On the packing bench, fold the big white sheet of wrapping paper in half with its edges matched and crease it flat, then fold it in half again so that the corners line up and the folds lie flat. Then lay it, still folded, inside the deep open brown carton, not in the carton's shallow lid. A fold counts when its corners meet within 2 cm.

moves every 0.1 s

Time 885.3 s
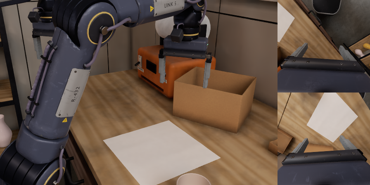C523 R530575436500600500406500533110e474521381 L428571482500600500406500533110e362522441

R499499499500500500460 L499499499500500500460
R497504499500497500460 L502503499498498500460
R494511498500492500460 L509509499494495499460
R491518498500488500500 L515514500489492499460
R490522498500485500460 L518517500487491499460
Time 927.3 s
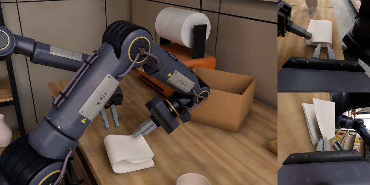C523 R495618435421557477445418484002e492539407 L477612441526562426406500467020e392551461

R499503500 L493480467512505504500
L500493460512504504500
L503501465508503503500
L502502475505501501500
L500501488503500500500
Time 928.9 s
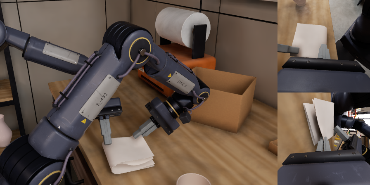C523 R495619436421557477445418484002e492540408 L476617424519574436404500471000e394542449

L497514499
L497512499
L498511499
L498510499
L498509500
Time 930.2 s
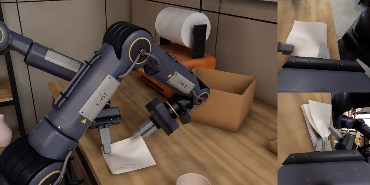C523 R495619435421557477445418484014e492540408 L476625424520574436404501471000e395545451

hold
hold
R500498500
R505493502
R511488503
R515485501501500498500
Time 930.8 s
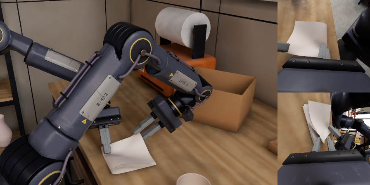C523 R498617436421557477445418484022e493540408 L476625424520574436404501471000e395545451

R515483495501500496500
R509480480502500492500
R502479467503500488500
R494481460505500485500
R486487461505500485500
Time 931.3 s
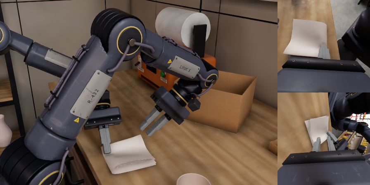C523 R502607425432570481433429480022e486530395 L476625424520574436404501471000e395545451

R475496466504500486500
R467503471503500488500
R464507475502499489500
R466508478502499491500
R472506483502500493500
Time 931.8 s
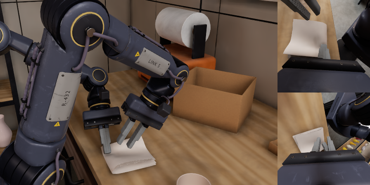C523 R486609410448584485419446476022e470519370 L476625424520574436404501471000e395545451

R482503488502500495500
R491501495
R497500499500500499500
hold
R499499499
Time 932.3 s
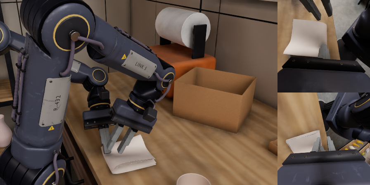C523 R482610407452587486417450476022e467519364 L476625424520574436404501471000e395545451

R498500498
R497508497500498500500
R496517496500496500500
R495521496500496500500
R495520496500497500500
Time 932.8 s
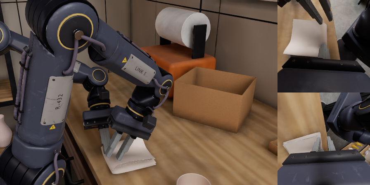C523 R481616406453587484418450472022e468519367 L476625424520574436404501471000e395545451

R496517497500498500500
R497515497 L499500499
R497513498 L499489499
R497512499 L500479495
L507479481500498500500
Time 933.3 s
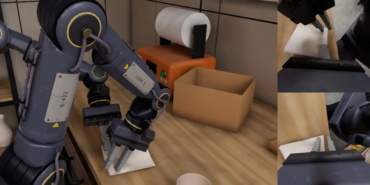C523 R480624405453586483419450471020e471519371 L476621424519574436404500471000e395543450

R498503499 L513489469500496500500
L512503471500496500500
L506513481500497500500
L501516492
L500514497
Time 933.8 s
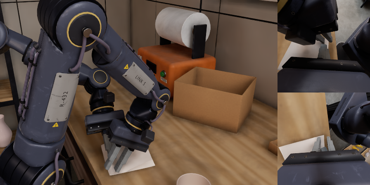C523 R480624405453587483418450471020e471519371 L480623413522574437406500466000e398543445

L499509500
hold
hold
hold
R498495499
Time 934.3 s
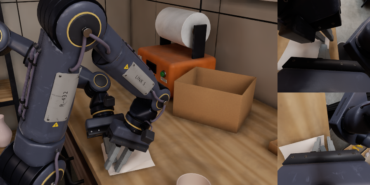C523 R480624405453587483418450471021e471519371 L481625413523574437406500466000e398544445

R497488499
R495488498
R494493498
R495501498
R498507499
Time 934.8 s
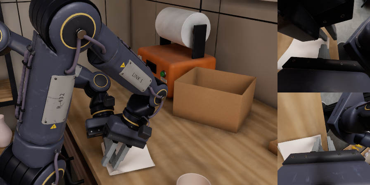C523 R478621405453587483418450471022e469519368 L481625413523574437406500466000e398544445

R499511500
R500510500
hold
R499503499
hold
hold
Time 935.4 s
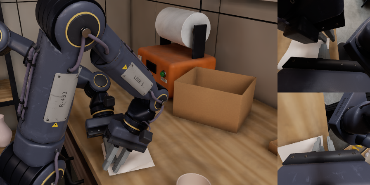C523 R478624405453587483419450471020e470519370 L481625413523574437406500466000e398544445

L497501504
L495501509
L493501514
L493501517
L493501517
